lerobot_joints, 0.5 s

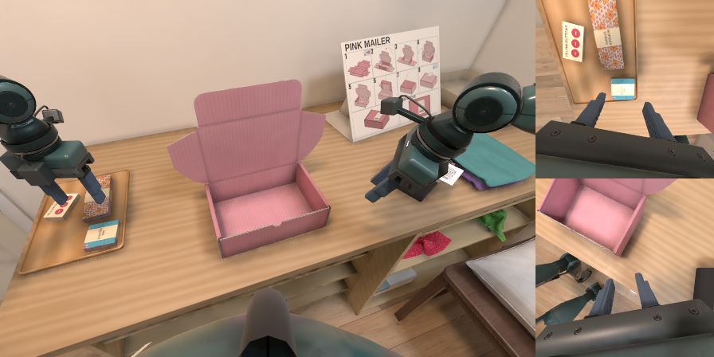R joints 110 62 -114 117 100 -59 -10, 438 -205 155, 17 33 -93, 87 -49 -1, 36. L joints 107 69 -114 102 95 -81 32, 439 372 127, 0 -2 -100, 2 -100 2, 65. Torso joints 323. Base. Head 0 45. Camera 111 0 504, 71 0 -70, 0 -100 0
{"right_j1.pos": 110.3, "right_j2.pos": 62.0, "right_j3.pos": -114.1, "right_j4.pos": 116.6, "right_j5.pos": 100.0, "right_j6.pos": -59.1, "right_j7.pos": -10.0, "right_grip.pos": 33, "left_j1.pos": 107.4, "left_j2.pos": 68.8, "left_j3.pos": -114.1, "left_j4.pos": 101.6, "left_j5.pos": 95.5, "left_j6.pos": -80.9, "left_j7.pos": 32.4, "left_grip.pos": 59, "t1.pos": 323.1, "forward.pos": 0.0, "left.pos": 0.0, "turn_left.pos": 0.0, "pan.pos": 0.0, "tilt.pos": 44.7}

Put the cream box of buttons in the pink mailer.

{"right_j1.pos": 110.3, "right_j2.pos": 62.0, "right_j3.pos": -114.1, "right_j4.pos": 116.6, "right_j5.pos": 100.0, "right_j6.pos": -59.2, "right_j7.pos": -10.0, "right_grip.pos": 33, "left_j1.pos": 99.3, "left_j2.pos": 62.2, "left_j3.pos": -114.7, "left_j4.pos": 67.7, "left_j5.pos": 100.7, "left_j6.pos": -77.1, "left_j7.pos": 5.6, "left_grip.pos": 59, "t1.pos": 322.8, "forward.pos": -0.1, "left.pos": 0.0, "turn_left.pos": 0.0, "pan.pos": 0.0, "tilt.pos": 44.7}
